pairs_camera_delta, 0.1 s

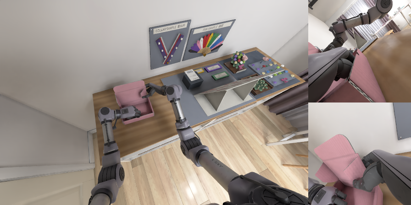R -77 -57 702, -81 53 24, -39 -80 45, 32, tips 15 25 124, 23 71 125, 5 72 125, -11 40 64, -27 38 58. L -114 96 746, 48 23 85, -84 41 36, 0, tips 15 -50 121, 21 -57 127, 5 -51 125, -11 -40 62, -27 -39 56. Base. Camera 1490, 0 -49 -87

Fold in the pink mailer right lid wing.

R: position x=-1 y=+0 z=+0 rotation rx=+0.0 ry=+0.1 rz=+0.1 grip=-7 thumb thumb_x=+0 thumb_y=+5 thumb_z=-1 index index_x=+0 index_y=-2 index_z=-1 middle middle_x=+0 middle_y=-2 middle_z=-1 ring ring_x=+0 ring_y=+0 ring_z=-1 little little_x=+0 little_y=+0 little_z=+0 | L: position x=+1 y=+10 z=+9 rotation rx=-1.0 ry=-0.5 rz=+0.2 thumb thumb_x=+1 thumb_y=+1 thumb_z=+1 index index_x=-1 index_y=+10 index_z=-3 middle middle_x=+0 middle_y=+5 middle_z=-1 ring ring_x=+0 ring_y=+0 ring_z=+0 little little_x=+0 little_y=+0 little_z=+0 | base forward=+0 left=+0 turn_left=+0.0
